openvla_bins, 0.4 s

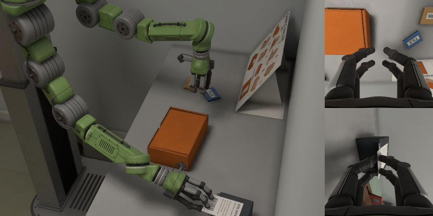R 142 298 1453, 88 47 -8, 27 -64 -72, 0, tips 18 -6 146, 18 6 146, -18 6 146, -18 -6 145. L 148 -76 1759, 5 76 64, 37 -61 70, 18, tips 19 17 147, 18 -17 146, -18 -17 146, -18 17 147. Base. Camera 1253, -4 -76 -65

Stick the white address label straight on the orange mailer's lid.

126 122 124 128 128 128 0 128 128 128 128 128 129 128 128 128 128 128 128 128 128 128 128 128 128 36 128 128 128 128 128 128 128 128 128 128 128 128 128 128 128
